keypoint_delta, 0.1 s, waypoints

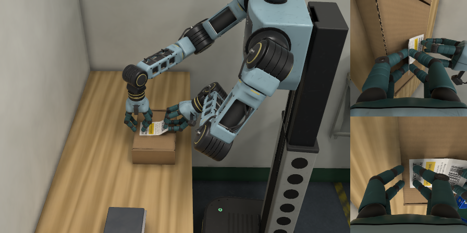R -138 960 1140, 1 100 0, 100 -1 -2, 16, tips 19 -16 131, 19 16 131, -19 17 131, -19 -17 131. L -29 951 1137, -78 63 1, -63 -78 1, 0, tips 19 6 130, 19 -5 130, -19 -4 131, -19 7 131. Base. Camera 1045, 0 63 78, 100 0 0

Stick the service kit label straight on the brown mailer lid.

R501508500499499500499499500t500500500i500501500m500500499r500500500 L501501500496495500502502500t500489494i500516491m500518490r500483491 B500500500
